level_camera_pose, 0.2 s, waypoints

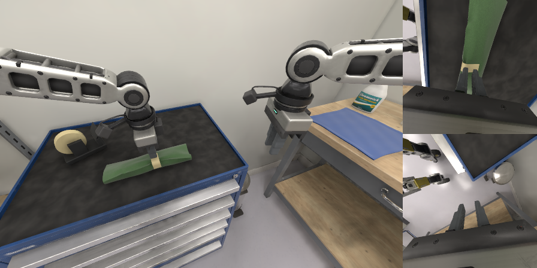R 189 281 285, 0 100 0, 0 0 100, 24. L -149 336 313, -3 100 9, -34 -10 94, 10. Base. Head 0 40. Camera 402, 0 64 77, 100 0 0
R547570321500600500500500600024 L463584328497600509466490594010 B500500500 E500500

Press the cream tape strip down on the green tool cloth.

L464587326495599513466486593010
